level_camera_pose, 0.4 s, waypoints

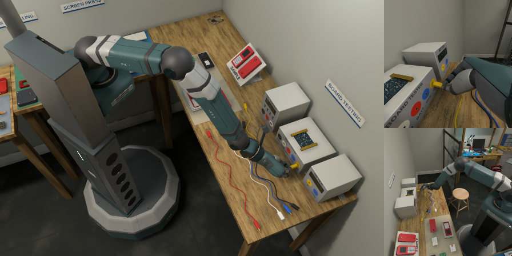R 337 1058 539, 71 65 26, 35 -2 -93, 0, tips 14 42 124, 17 52 125, 7 44 70. Base. Camera 1908, -2 83 56, 100 2 0
R584765385571565526535498407000t500500500i500500500m500500500 B500500500

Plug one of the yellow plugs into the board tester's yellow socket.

R587765386571565526535498406000t501505499i501495498m500500499 B500500499
